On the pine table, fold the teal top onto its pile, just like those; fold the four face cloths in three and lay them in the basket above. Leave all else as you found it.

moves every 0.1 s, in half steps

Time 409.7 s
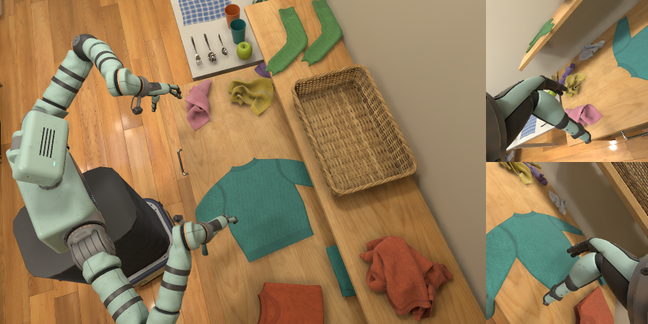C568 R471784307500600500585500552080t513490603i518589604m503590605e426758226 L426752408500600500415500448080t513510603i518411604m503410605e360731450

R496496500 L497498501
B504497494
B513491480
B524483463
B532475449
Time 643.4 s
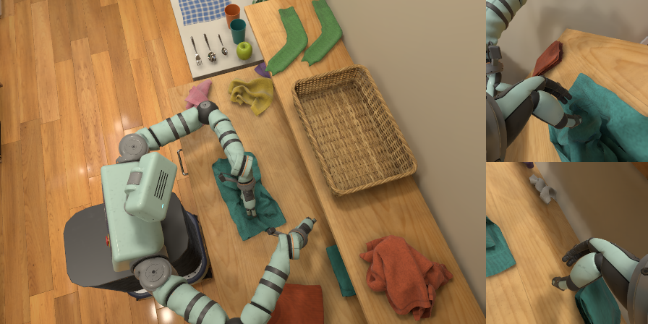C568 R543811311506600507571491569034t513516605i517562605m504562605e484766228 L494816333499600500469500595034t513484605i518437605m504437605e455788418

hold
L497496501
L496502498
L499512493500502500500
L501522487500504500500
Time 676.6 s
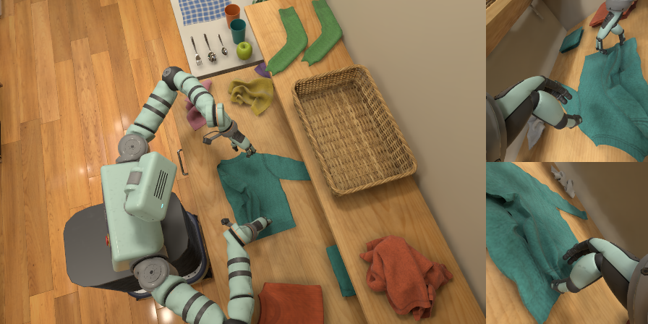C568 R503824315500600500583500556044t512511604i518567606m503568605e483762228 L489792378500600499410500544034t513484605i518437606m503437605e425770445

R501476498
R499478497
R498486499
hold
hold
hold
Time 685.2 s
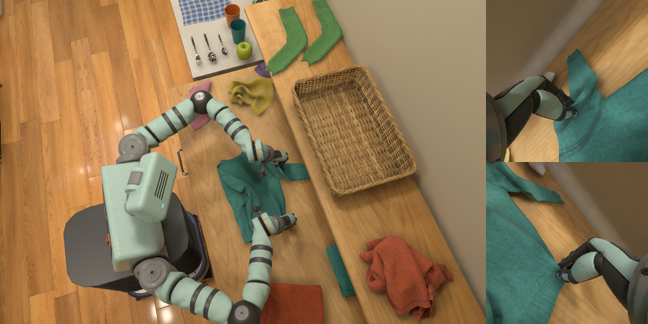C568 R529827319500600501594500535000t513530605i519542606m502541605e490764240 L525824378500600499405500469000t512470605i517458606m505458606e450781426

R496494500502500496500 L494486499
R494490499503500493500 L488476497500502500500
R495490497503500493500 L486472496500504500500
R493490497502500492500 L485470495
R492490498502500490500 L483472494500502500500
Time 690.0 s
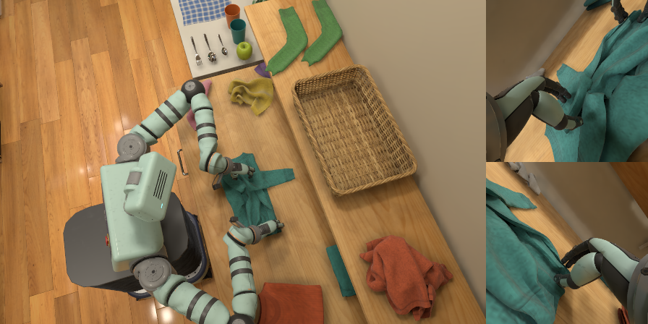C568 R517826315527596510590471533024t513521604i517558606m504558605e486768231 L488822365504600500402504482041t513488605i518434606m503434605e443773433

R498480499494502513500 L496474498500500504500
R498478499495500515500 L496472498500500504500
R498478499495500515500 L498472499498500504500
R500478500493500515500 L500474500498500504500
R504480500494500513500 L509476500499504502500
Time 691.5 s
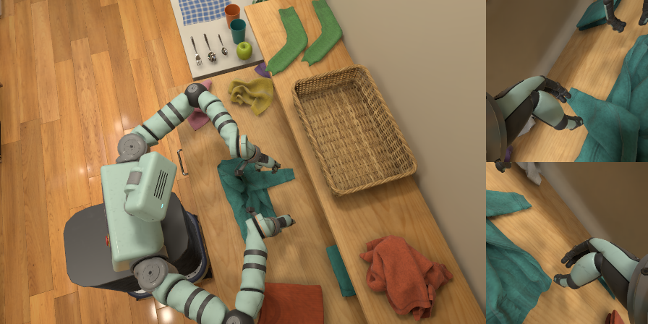C568 R524815315500600500594500535024t513521604i517558606m504558605e485759234 L511810366499600499400500507041t513487605i518434606m503434605e446775430

hold
R495500506t500503500i500497500m500497500 L522504501500492500500t500496500i500504500m500502501
R491504514i500497499m500499499 L547510504500484500500i500502500m500500501
R492508516t501509498i500493498m500497499 L557516506500482500500t500490499i500506499m500502500
R492510518t500502500i500498500m500499500 L555520505501480498500t500499500i500502500
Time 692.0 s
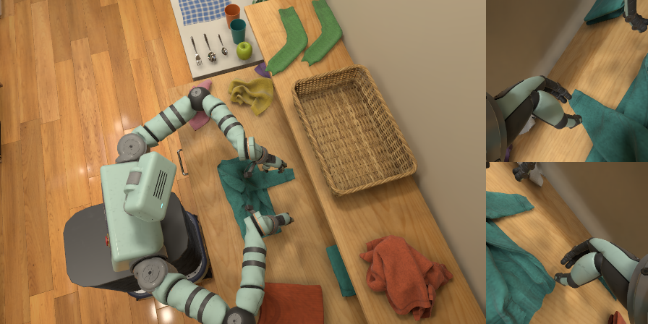C568 R523816317500600500594500535019t513524604i517555605m504556605e486759236 L518811367499600499400499499036t513484605i517437606m503435606e450777425

R490510517t501507498i500495499m500497500 L548522505501480498500t500493499i500506499m500504499
R489512515t500497501i500502501m500500501 L544526505501482498500t500502500i500499500m500503500
R490518513 L535534505501484498500
R492520512 L526540505501486498500
R494520508 L516538503501490498500
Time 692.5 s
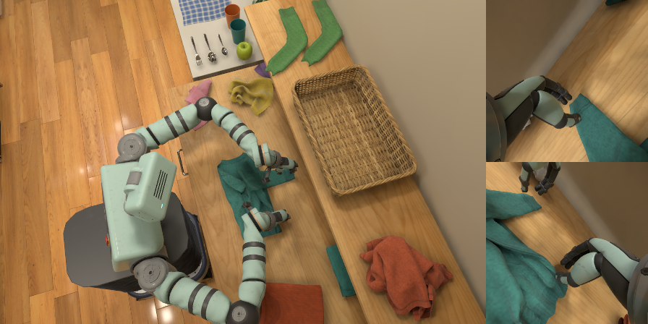C568 R521821321500600500594500535016t513525604i517554605m504555605e489761240 L531821368499600499402499481031t513482604i517439605m503438605e455782418

R496518505e507506514 L508532502
R497514503 L502526501498498499500
R497510501 L498520499
R497508501 L498514499
R497508501 L497510501
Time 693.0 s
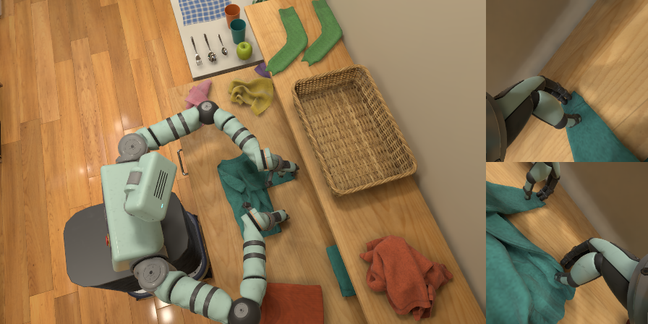C568 R520826322500600500594500535017t513525605i517554605m504555606e490762242 L533829368500600499402500479031t513482604i517438605m503438605e456786417

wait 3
Rt499499500
Lt500501500m500499500
R499498502
hold
Rt500499500 Lt500501501
Lm500499501
Li501500501
hold
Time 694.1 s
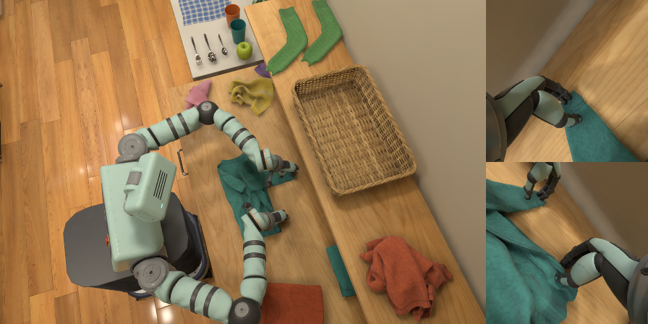C568 R520827322500600500594500535018t512524604i517554605m504555606e490763242 L533829369500600499402500479032t513483605i518438606m504438605e456786417

Lt499501500
Rt500504500i500496500m500496500 Lt500495500i500505500m500504500
Rt500505500i500495500m500495500 L494502499t500494500i500507500m500505500
R496498498t500505500i500495500m500494500 L492502498t500493500i500508500m500505500
R494496499t500505500i500494500m500494500 L492502498t500494500i500508500m500505500
Rt500505500i500494500m500494500 L491502500t500494499i500508499m500505500
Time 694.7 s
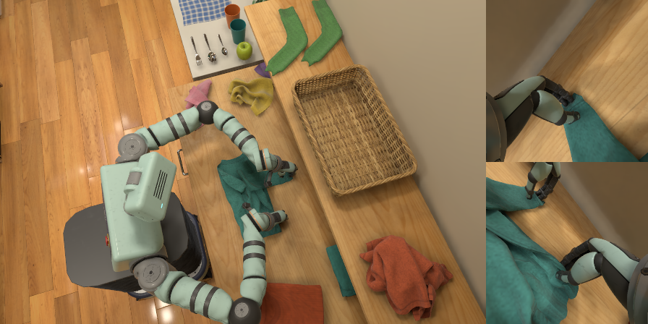C568 R520827322500600500594500535008t512528604i517549606m504549606e490763242 L532829368500600499402500479021t513477605i518445606m504443605e455786417

R496496500t500505500i500494500m500494500 L491502500t500494499i500508499m500505500
Rt500505500i500493499m500494499 L492502498t500494500i500507500m500505500
R496498498t500505500i500493498m500494499 L490502498t500496500i500506500m500505500
R496498498t500507499m500494499 L490502498t500496500i499507499m500505500
Rt501508497i499494498m500497498 L492502498t500495500i499508498m500505500
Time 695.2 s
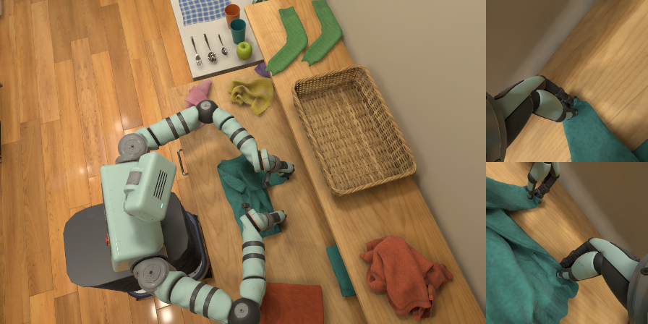C568 R519827322500600500594500535000t512531606i518543606m504542607e490763241 L530829368500600499402500479004t513470605i518455606m504452605e455786418

R497496501t502517494i499489496m500494497 L491502500t500495500m500505500
Rt503523490i498484493m500492495 L489502499t500494500i500502500m500505500
Rt503524490 Lt500496499m500506499
Ri497485493 L494502499t501498499m500506500
Lt501493498i500505498m500502499
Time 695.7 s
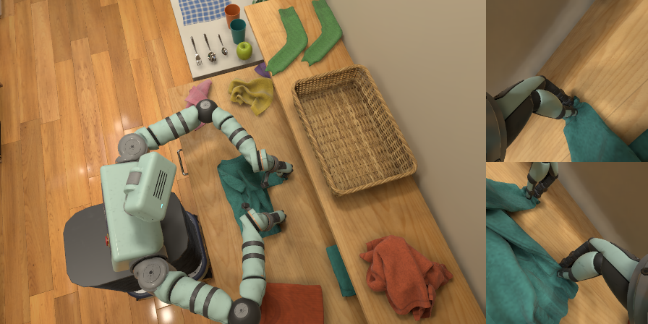C568 R519827322500600500594500535000t512532605i519542605m502541606e490763241 L529829368500600499402500479000t512469606i518456606m503458606e455786419

Lt502485496i499510497m500503498
Lt502478492i498513494m500504496
Lt503475490i498515493m501506496
Lt503475490
Li496515493
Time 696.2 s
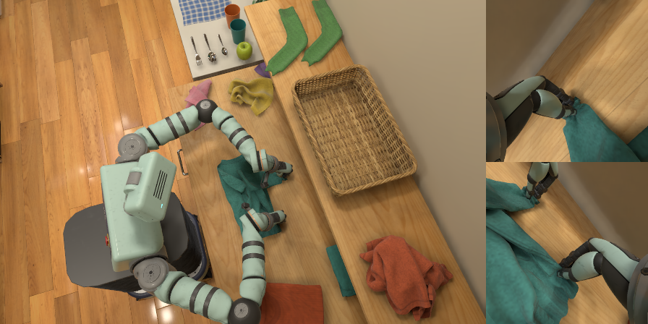C568 R519827322500600500594500535000t512532605i519542605m501541605e490763241 L529829368500600499402500479000t511467605i518457606m504457605e455786419

hold
hold
hold
R502488501
R505480503
R509480504
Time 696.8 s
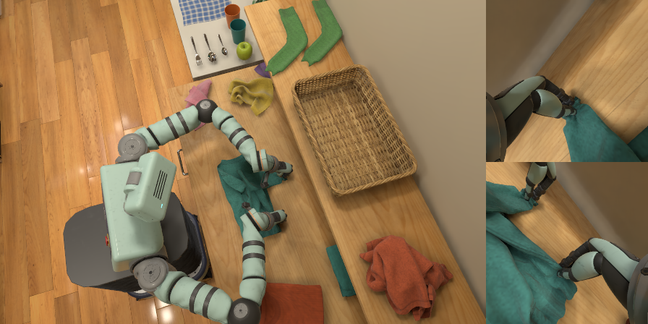C568 R520825322500600500594500535000t512532605i519542605m501541605e490762241 L529829368500600499402500479000t511467605i519458606m505456605e454786419

R514482504
R517486506
R520490509
R520494509
R518496508
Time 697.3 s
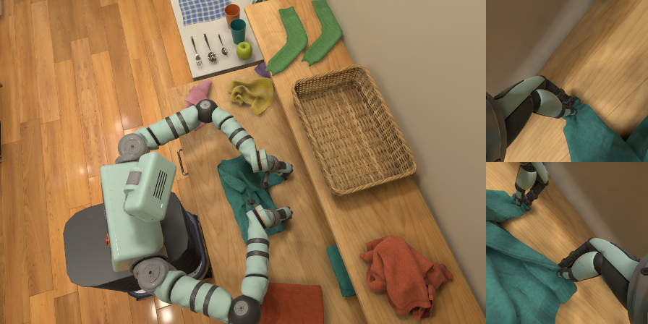C568 R525822324500600500594500535000t511533605i519542605m501541605e490762243 L529829368500600499402500479000t511467605i519458606m505456605e455786419

R511496505
hold
hold
hold
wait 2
R505500503
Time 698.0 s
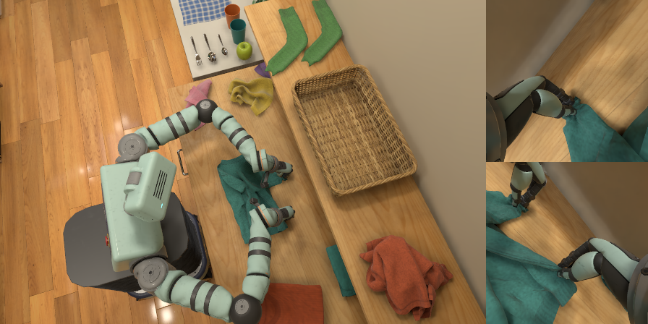C568 R527822325500600500594500535000t511533605i519542605m501541605e491762244 L529829368500600499402500479000t511467605i519458606m505456605e454786419

R512500503
R515502505
R516506503
R516508503
R514508504
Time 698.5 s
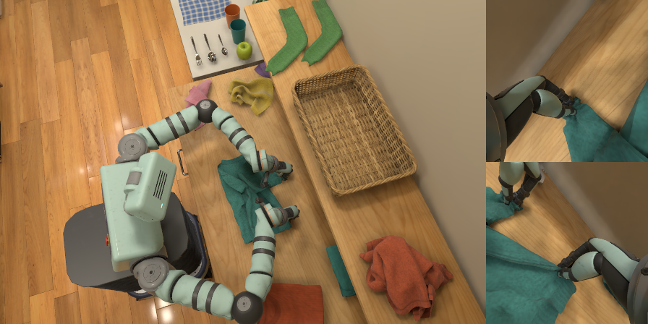C568 R532824326500600500594500535000t511533605i519542605m501541605e492764246 L529829368500600499402500479000t511467605i519458606m505456605e455786419

R512510503
R510510502
R504506502
hold
hold
hold
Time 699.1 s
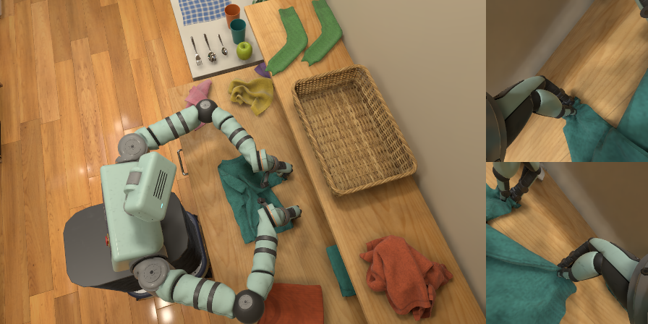C568 R533826326500600500594500535000t511533605i519542605m501541605e492766247 L529829368500600499402500479000t511467605i519458606m505456605e454786419

R496488498501500498500
R490482498503500495500
R486480496503500493500
R486480496503500493500
R484480497503500493500
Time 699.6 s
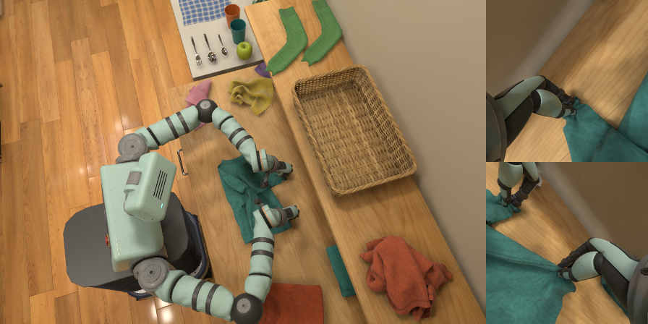C568 R531823326505600503594495535000t511533605i519542605m501541605e491764244 L529829368500600499402500479000t511467605i519458606m505456605e454786419

R480482495502500490500
R477484494503500488500
R473484492504500486500
R471488491504500486500
R471492491506500487500
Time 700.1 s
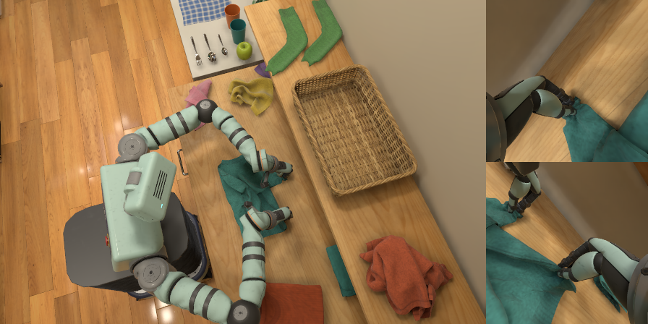C568 R525819324516598506592482534000t511533605i519541605m501541605e489763240 L529829368500600499402500479000t511467605i519458606m505456605e454786419

R470496488506500487500
R470502488504500486500e497504492
R471506491503500488500e499502493
R473508492504500491500
R476508491503500493500
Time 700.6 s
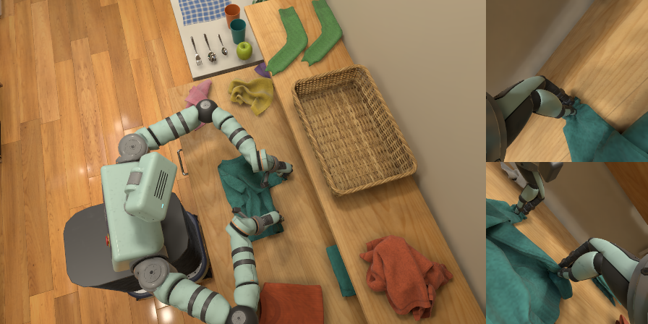C568 R518820321528595511589470533000t511533605i519541605m502541605e488764236 L529829368500600499402500479000t511467605i519458606m505456605e455786419

R477510492503500495500
R481512493
R485512495499500497500
R486514496499500497500
R486512496501500498500
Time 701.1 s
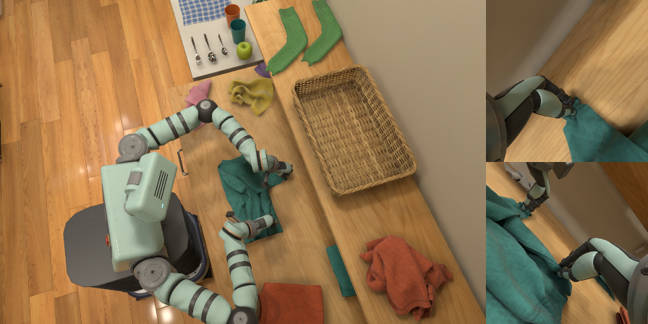C568 R514824319531594512588466533000t511533605i519541605m502541605e488767236 L529829368500600499402500479000t511467605i519458606m505456605e455786419

R493506497
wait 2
R497498501
hold
R496500500t503515494i498492496m502497498
Rt502501498i499506500m502507499
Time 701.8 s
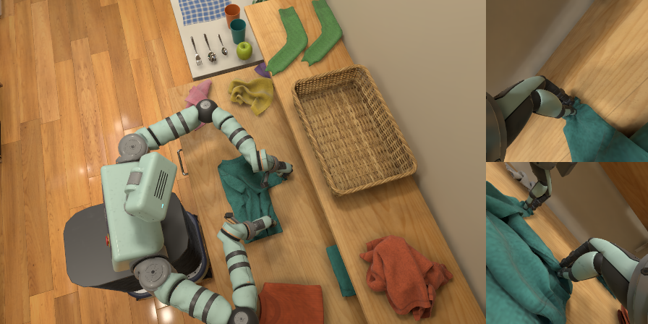C568 R513825319532594512588466533000t511533605i518542605m502541605e489768236 L529829368500600499402500479000t511467605i519458606m505456605e455786419

R495500497t501492499i500515501m501513500
R494500499t502489500i500514500m501513500
R496498500
Rt500495500i500503499
Rt500499500m500501500
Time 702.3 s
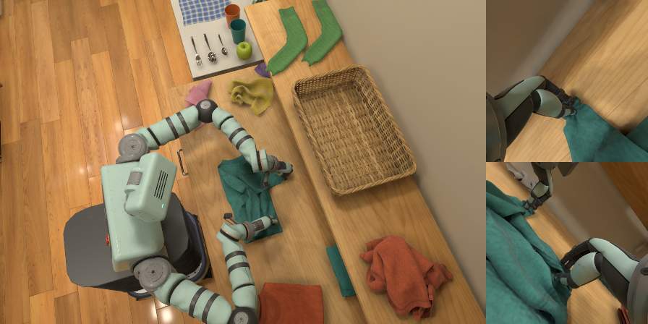C568 R512826319531594512588466533020t513523604i518556605m504556605e489768235 L529829368500600499402500479000t511467605i519458606m505456605e455786419

Ri500499500
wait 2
R500490500499500502500
R501480498497500505500
R503476497496500509500
R509474495496500509500
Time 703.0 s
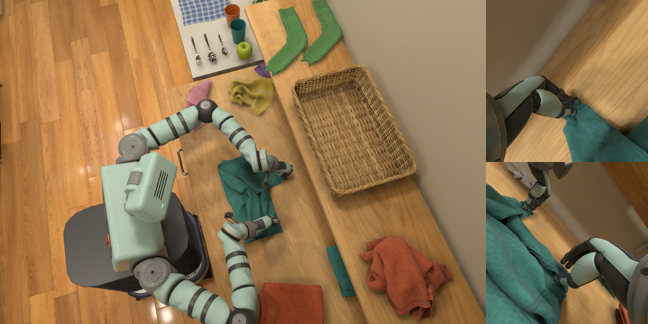C568 R513823318528595511589470533020t513523604i518555605m503556605e487765234 L529829368500600499402500479000t511467605i519458606m505456605e455786419

R512470492495500511500
R518468489496500514500
R534466485495498515500
R549464479493494515500
R561466473493492515500
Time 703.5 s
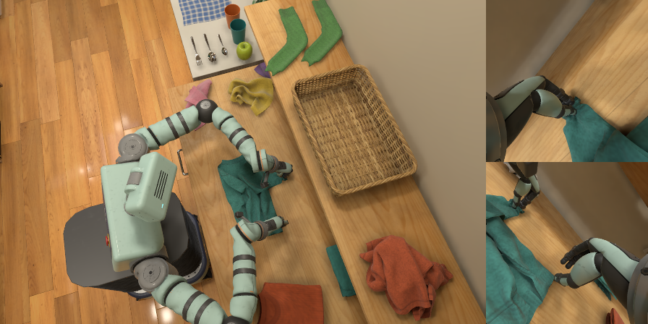C568 R520815314515599506592484536020t513523604i518555605m503556605e483760229 L529829368500600499402500479000t511467605i519458606m505456605e455786419

R566470471494492513500e490490489
R564476472495492511500
R556484475495492511500
R553490476496492509500
R550492477495492506500
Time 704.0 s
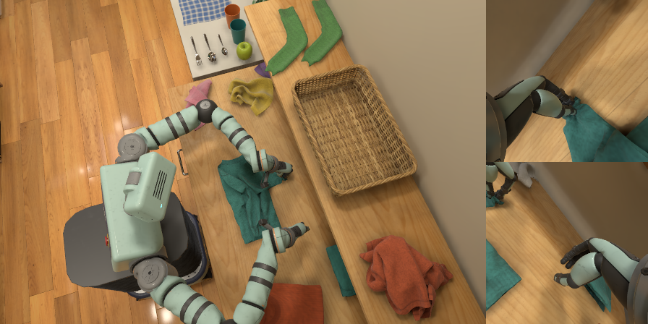C568 R537810306503600503590496544020t513523604i518555605m503556605e482759228 L529829368500600499402500479000t511467605i519458606m505456605e454786419

R545494479496494505500
R536494484498496504500
R520496489
R506498496498498499500
hold
